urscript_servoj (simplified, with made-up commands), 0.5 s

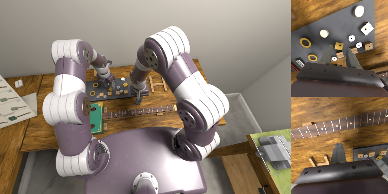R joints -29 22 31 105 0 22 29, 361 -25 107, 0 0 -100, 0 100 0, 0. L joints -3 46 17 83 0 34 152, 508 165 69, -1 0 -100, -52 -86 1, 44. Torso joints 798. Base. Camera 7 -8 785, 47 -7 -88, -14 -99 0
right: servoj([-0.4993, 0.3771, 0.5367, 1.8352, -0.0036, 0.3924, 0.5016])
right: rq_move(255)
left: servoj([-0.0535, 0.8012, 0.3053, 1.4570, 0.0024, 0.5861, 2.6518])
left: rq_move(137)
set_torso([0.798])
set_base([0.000, 0.000, 0.0000])

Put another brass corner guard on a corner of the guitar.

left: servoj([-0.0513, 0.8499, 0.3211, 1.4335, 0.0026, 0.5448, 2.6488])
set_base([0.000, 0.000, 0.0001])
